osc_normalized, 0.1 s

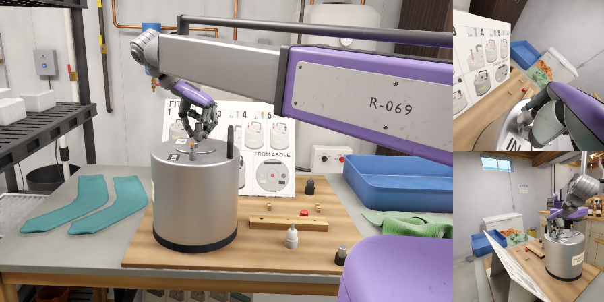R 620 456 250, 0 -1 -100, 15 -99 1, 18, tips 15 30 122, 24 62 123, 6 63 123, -8 29 64, -17 31 56. Base. Camera -218 324 490, 94 7 -32, 8 -100 3

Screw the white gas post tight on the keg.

[-0.001, 0.001, -0.003, -0.001, 0.001, 0.079, 0.59, 0.000, 0.000, 0.000, 0.000, 0.007, 0.000, 0.000, 0.000, 0.000, 0.000, 0.000, 0.000, 0.000, 0.000, 0.000, 0.000, 0.000, 0.000]
